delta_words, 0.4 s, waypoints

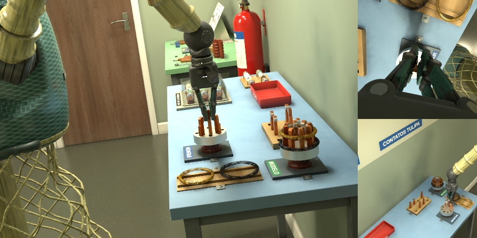R 26 463 1452, 0 100 1, -100 0 -3, 9. Base. Camera 1493, -4 31 95, 99 13 0

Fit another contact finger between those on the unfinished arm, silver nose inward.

R left 1 down 16 near 1 tipaway 0 close 9 B501500500
